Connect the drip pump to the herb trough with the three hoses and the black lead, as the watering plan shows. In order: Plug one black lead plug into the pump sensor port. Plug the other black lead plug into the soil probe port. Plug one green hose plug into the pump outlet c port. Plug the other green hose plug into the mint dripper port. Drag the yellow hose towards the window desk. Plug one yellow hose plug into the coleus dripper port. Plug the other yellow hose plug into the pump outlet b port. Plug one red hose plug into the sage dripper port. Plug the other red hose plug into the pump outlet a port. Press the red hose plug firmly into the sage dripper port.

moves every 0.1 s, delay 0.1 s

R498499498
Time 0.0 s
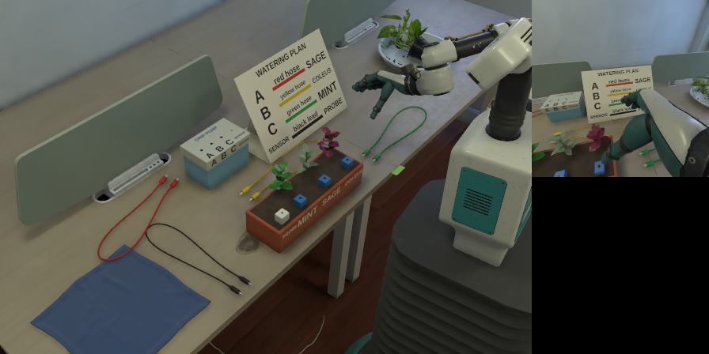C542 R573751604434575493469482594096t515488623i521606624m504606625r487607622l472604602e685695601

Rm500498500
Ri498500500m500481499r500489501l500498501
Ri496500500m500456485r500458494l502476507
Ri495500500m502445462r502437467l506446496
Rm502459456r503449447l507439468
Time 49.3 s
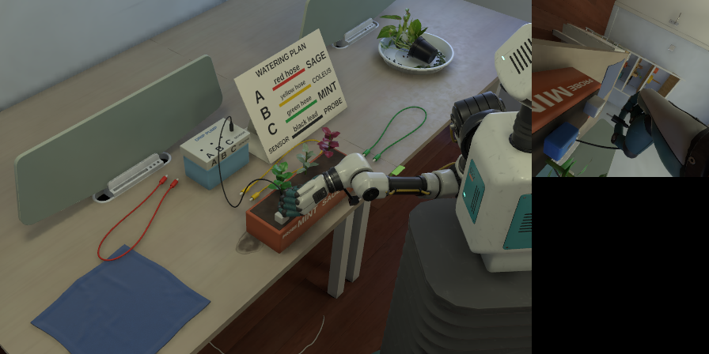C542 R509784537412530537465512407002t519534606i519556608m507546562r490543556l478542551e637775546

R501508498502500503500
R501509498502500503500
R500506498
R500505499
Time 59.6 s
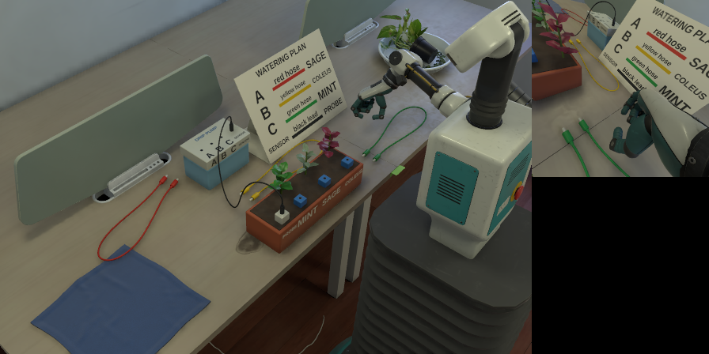C542 R586803647494595468402500520015t517526606i517568608m506543574r490540566l479539559e645754586

R503530479489502502500
R500521484496501501500
R499510490
hold
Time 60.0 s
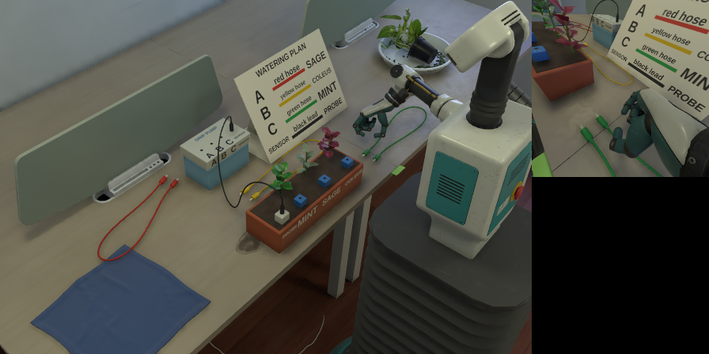C542 R587814639490589456402500522015t517526606i517568608m506543574r490540566l479539559e643756585

R500498499
hold
hold
R499503491
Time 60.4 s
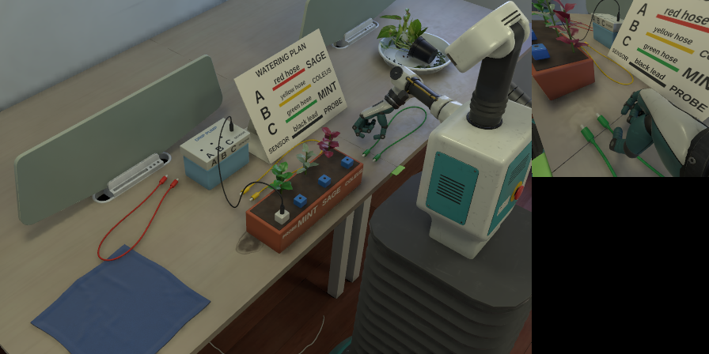C542 R587815639490589456402500522015t517526606i517568608m506543574r490540566l479539559e643757584

R497508483499501500500
R496512478
R496511480
R497513485
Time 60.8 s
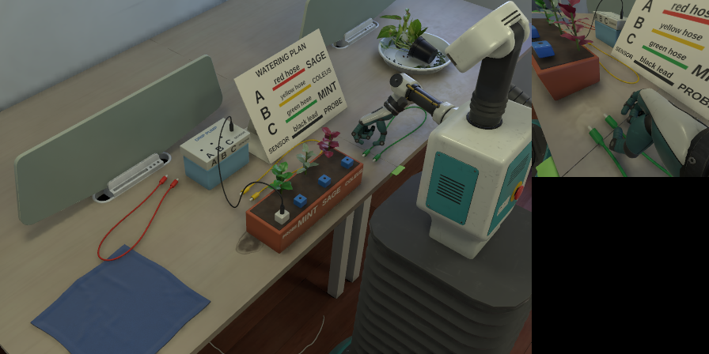C542 R586819633490589455403500523015t517526606i517568608m506543574r490540566l479539559e646760581

R499514492
R500513497
R500509499
hold
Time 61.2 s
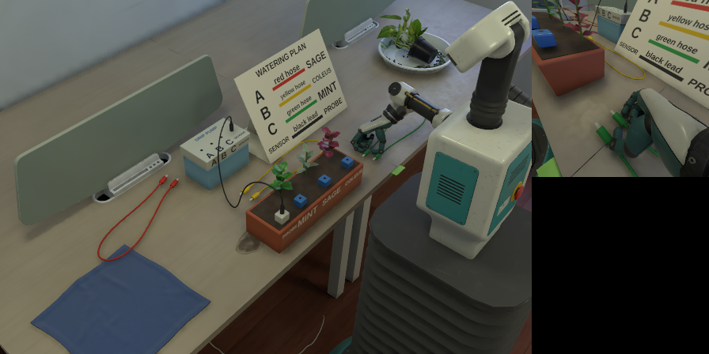C542 R585824631490589455403500523015t518526606i517568608m506543574r490540566l479539559e645762578

hold
R500502497
Rt498500500
hold
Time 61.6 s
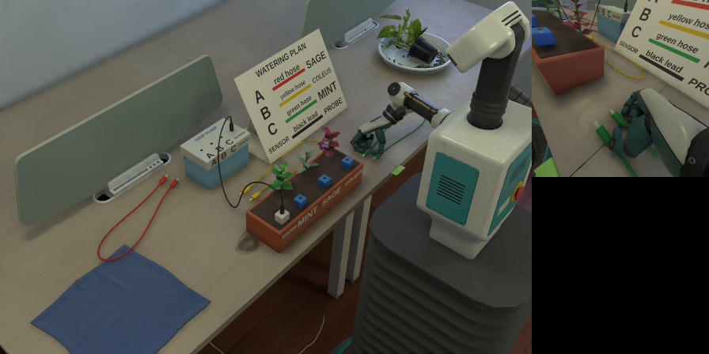C542 R585824631490589455403501522015t518525606i517568607m506543574r490540566l479539559e644762579

Rt498501500
Rt499505500i500495501
hold
hold
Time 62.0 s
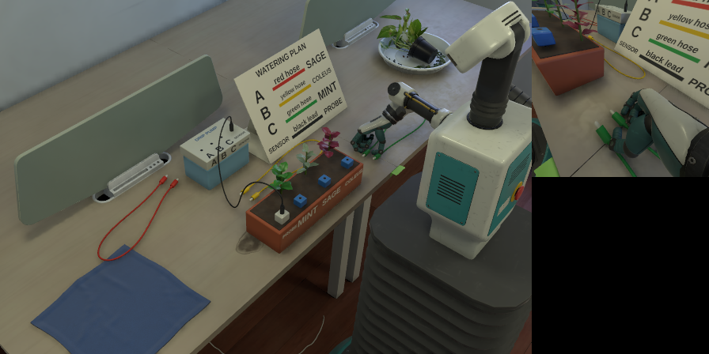C542 R585824631490589456403501522014t518526607i517566608m506543574r490540566l479539559e644762579

Rt499500500i501495500
Ri501495500
Ri501495500
Ri500495500
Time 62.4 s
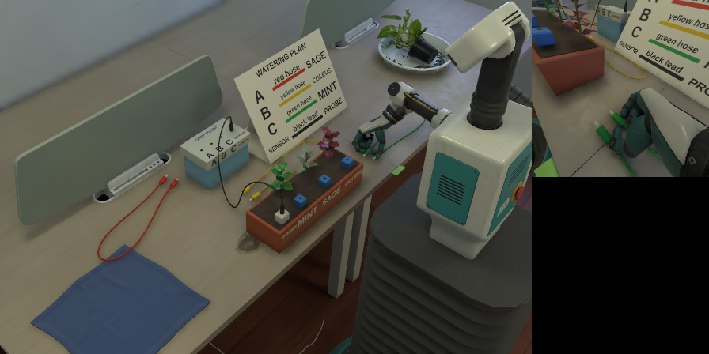C542 R585824631490589456403500522011t518526607i518560608m506543574r490540566l479539559e644762578

Rt499500500i500495500
Ri500495500
Ri500497500
Rt500506498i501496497m500500499r500500499
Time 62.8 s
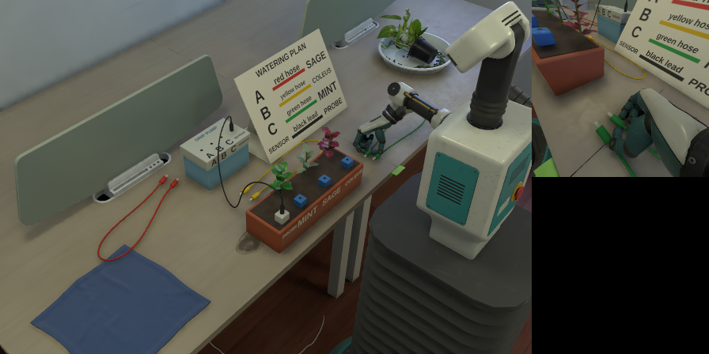C542 R585824631490589456403500522009t518526607i519556608m506543574r490540566l479539559e644762579

Rt500512496i502491494m500500497r500500497l500500497
Rt501516494i503488492
Rt500514494i503487493m500500497r500500497l501500497
R499495498t500513494m500500497r500500497l501501498
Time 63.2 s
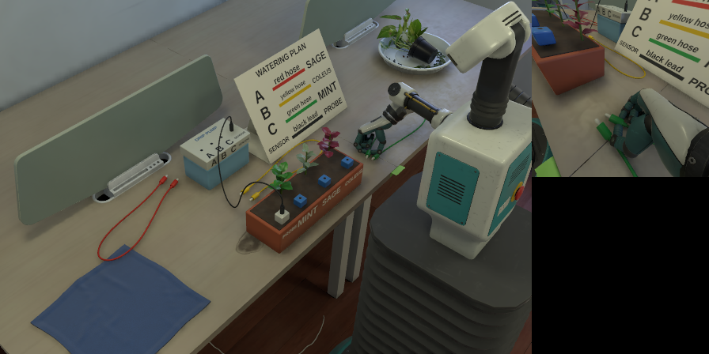C542 R585825631490589455403501522003t519531606i519555607m507543572r490540563l479539557e644762578

R499485498i503486492m500500497l501501498
R498471500t500513493i503484491m500500497r500500497l500500498
R497457502501500500500m500500497r500500497l500500498
R489447503505499499500
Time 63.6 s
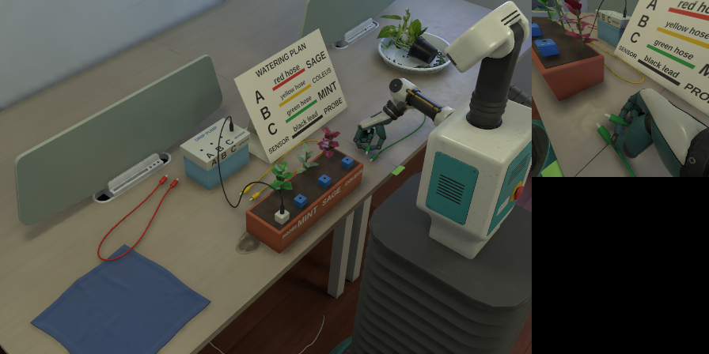C542 R585818631490589456403500523002t518533606i519556609m507543568r490540560l479540554e647762578

R476441502510497498500m500500497r500501497l500501498
R462440500516495498500
R454444497521495498500
R450446494524495499500i503483489m500501498r499501499l500501499
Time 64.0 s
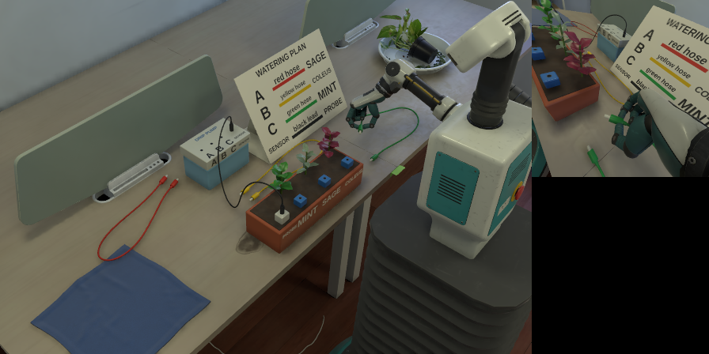C542 R575796633494595470402499518002t518533606i519556609m507543565r490541557l479541552e648760580

R450447492525497501500
R451448493526498502500
R451450496526500504500m500501499r500502499
R448456501525501503500
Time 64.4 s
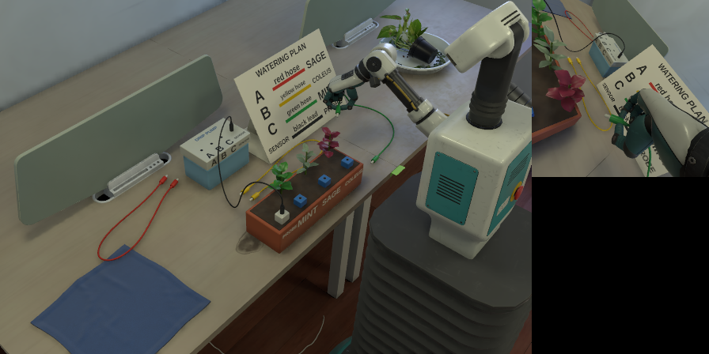C542 R555776632493600503401493513002t518533606i518556609m507544563r490542556l478542551e631765576

R442465508523503502500
R445470509520503500500
R458470506516503500500
R476474502511503500500
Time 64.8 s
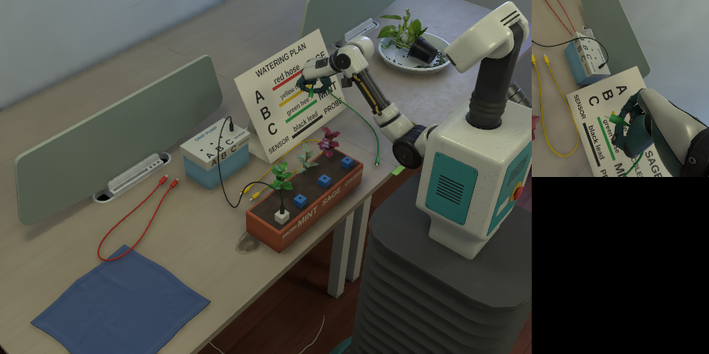C542 R534763636491595531402487514002t518533606i518556609m507545562r490543556l478542551e603763567

R491485500
hold
hold
hold
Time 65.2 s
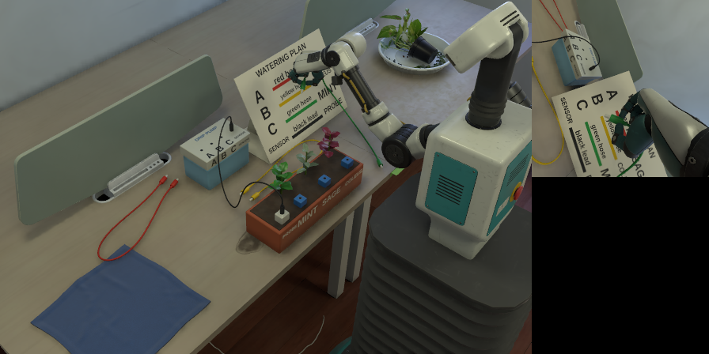C542 R530758637492592538402485515002t518533606i518556609m507545562r490543556l478542551e595760564

R499499498501500500500
hold
hold
B501505497
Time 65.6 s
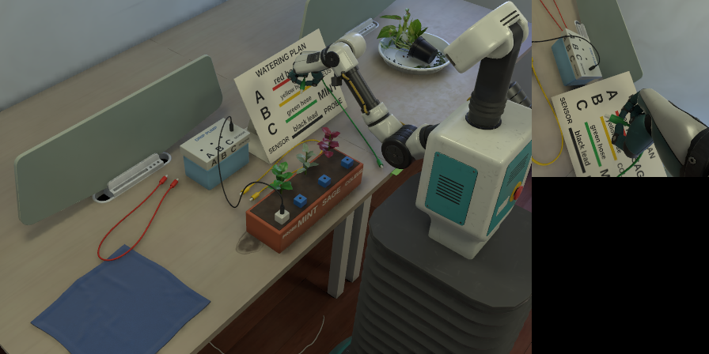C542 R530758637492592539402485515002t518533606i518556609m507545562r490543556l478542551e595760564

B502514494
B502525489
B503536485
B505545482
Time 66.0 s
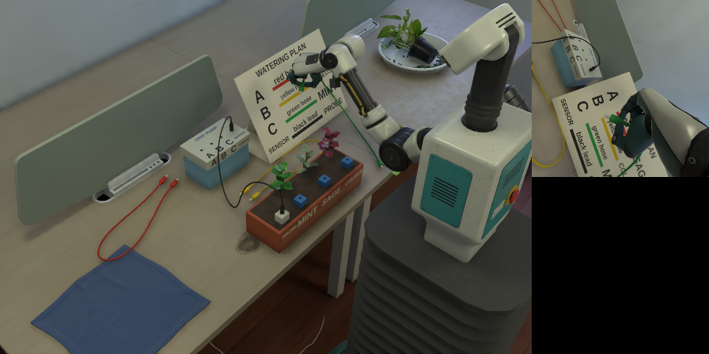C542 R528758634493592539403485517002t518533606i518556609m507545562r490543556l478542551e592760560

B506553478
B507559475
R502499501 B507565473
B508569472
